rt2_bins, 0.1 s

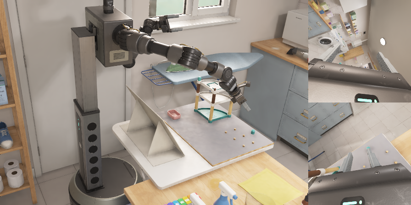R 635 -649 1071, 61 -22 -76, -33 -94 0, 44. L 521 -29 1398, 76 -62 20, -46 -29 84, 110. Base. Camera -623 -1909 2010, 41 77 -48, 89 -44 4

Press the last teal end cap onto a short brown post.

0 131 119 112 128 125 127 154 128 128 128 128 128 128 0 128 128 128
